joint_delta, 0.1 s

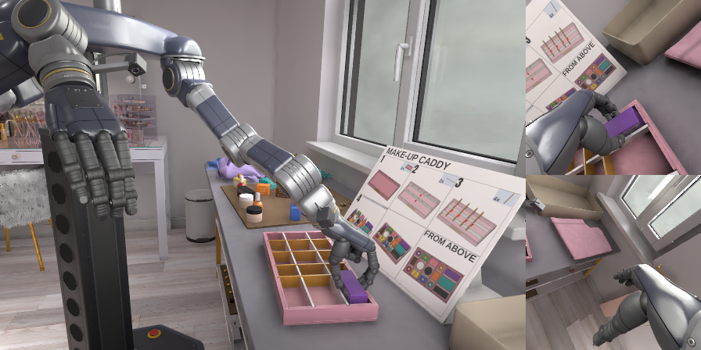R joints 81 68 -65 127 54 -100 49, 401 -332 1013, 0 0 -100, 94 -34 0, 96, tips 15 -12 123, 21 106 124, 4 106 125, -13 107 122, -28 104 102. L joints -19 59 -40 31 -3 -73 77, 658 -3 789, 0 1 -100, -85 -53 -1, 30, tips 15 -24 125, 24 -69 125, 6 -69 126, -10 -43 56, -22 -42 51. Torso joints 558. Base. Camera 762 -610 1143, -43 87 -24, 89 45 2

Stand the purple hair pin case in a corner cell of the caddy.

L501500500500500500500485t500493499i500503499m500503499r499500500l501501501 B500500500
